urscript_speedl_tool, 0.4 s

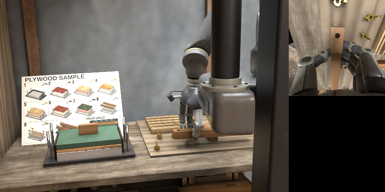R 170 374 1079, -2 100 8, -15 -8 99, 26, tips 0 -28 175, 30 21 177, 0 22 178, -30 22 178. Base. Camera 1265, -1 21 98, 100 3 0

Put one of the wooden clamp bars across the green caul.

speedl(in_tool([0.187, 0.046, -0.126, 0.00, 0.00, 0.00]), a=5)
rq_move(236)
set_thumb([0.000, 0.000, 0.000])
set_index([0.000, 0.000, 0.000])
set_middle([0.000, 0.000, 0.000])
set_ring([0.000, 0.000, 0.000])
set_base([0.000, 0.000, 0.000])
